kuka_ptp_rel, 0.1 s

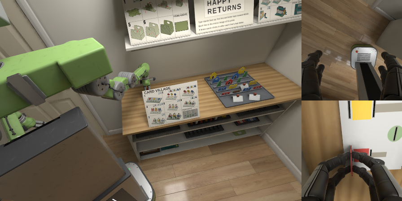R joints 53 35 23 18 153 92 -57, 409 -636 60, 0 1 -100, -91 40 0, 0, tips 18 -7 146, 18 6 146, -18 6 146, -18 -6 146. L joints 4 -45 90 66 56 -143 142, 404 217 220, 0 0 -100, 0 -100 0, 126, tips 18 74 147, 18 -74 147, -18 -74 147, -18 74 147. Torso joints 826. Base. Camera -429 -165 932, 59 -35 -73, -59 -80 -10

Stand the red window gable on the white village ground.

R: PTP_REL {A1 -0.19, A2 -0.41, A3 0.09, A4 0.25, A5 -0.17, A6 -0.28, A7 0.36}
